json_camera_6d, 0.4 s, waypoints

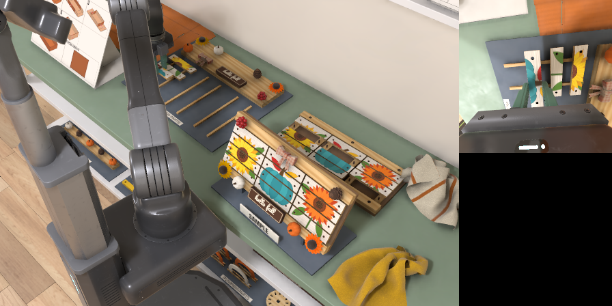R -242 -297 1874, 3 69 73, 72 -52 46, 27. Base. Camera 1229, -2 -68 -73
{"arm": {"position": [-0.242, -0.297, 1.874], "rotation": [-0.689, -0.514, 0.510, 0.724, -0.516, 0.459], "gripper": 0.027}, "base": [0.000, 0.000, 0.000]}

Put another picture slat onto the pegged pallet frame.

{"arm": {"position": [-0.115, -0.251, 1.799], "rotation": [-0.696, -0.507, 0.509, 0.718, -0.521, 0.461], "gripper": 0.000}, "base": [0.000, 0.000, 0.000]}
